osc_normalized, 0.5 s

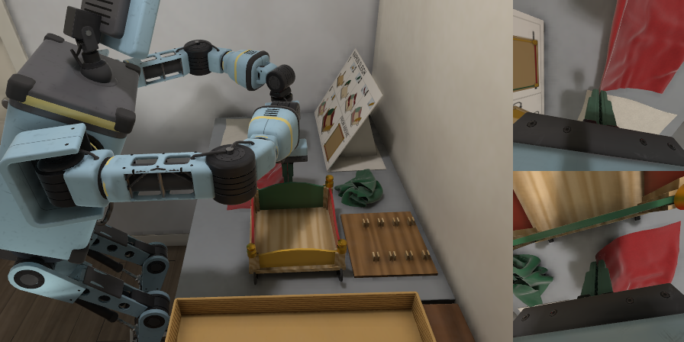R 576 -80 845, 2 0 -100, -97 22 -2, 2. L 625 151 847, 2 -1 -100, -98 22 -2, 2. Base. Camera 351 -964 1527, 12 81 -58, 98 -20 -7

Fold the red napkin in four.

[0.184, -0.046, 0.062, -0.056, -0.227, 0.014, 0.97, 0.176, -0.042, 0.058, -0.052, -0.237, -0.009, 0.99, 0.000, 0.000, 0.000]
